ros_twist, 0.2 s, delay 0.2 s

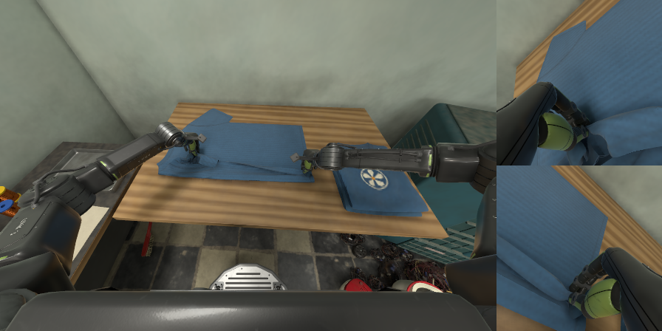R 522 -238 33, 1 0 -100, 100 -7 1, 0, tips 15 38 124, 21 52 126, 6 51 125, -12 47 122, -28 49 109. L 617 240 34, -1 1 -100, -100 7 1, 0, tips 14 -41 124, 22 -51 126, 5 -50 125, -12 -47 122, -28 -49 109. Base. Head 0 52. Camera 99 0 595, 62 0 -79, 0 -100 0

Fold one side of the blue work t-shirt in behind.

right_twist: {linear: {x: 0.000, y: 0.000, z: 0.000}, angular: {x: 0.00, y: 0.00, z: 0.00}}
right_gripper: {position: 0.000}
right_thumb: {thumb_x: 0.000, thumb_y: 0.000, thumb_z: 0.000}
right_index: {index_x: 0.000, index_y: 0.000, index_z: 0.000}
right_middle: {middle_x: 0.000, middle_y: 0.000, middle_z: 0.000}
right_ring: {ring_x: 0.000, ring_y: 0.000, ring_z: 0.000}
right_little: {little_x: 0.000, little_y: 0.000, little_z: 0.000}
left_twist: {linear: {x: 0.000, y: -0.001, z: -0.003}, angular: {x: 0.00, y: 0.00, z: 0.00}}
left_gripper: {position: 0.000}
left_thumb: {thumb_x: 0.000, thumb_y: 0.000, thumb_z: 0.000}
left_index: {index_x: 0.000, index_y: 0.000, index_z: 0.000}
left_middle: {middle_x: 0.000, middle_y: 0.000, middle_z: 0.000}
left_ring: {ring_x: 0.000, ring_y: 0.000, ring_z: 0.000}
left_little: {little_x: 0.000, little_y: 0.000, little_z: 0.000}
cmd_vel: {linear: {x: 0.000, y: 0.000}, angular: {z: 0.00}}
head: {pan: 0.00, tilt: 0.00}
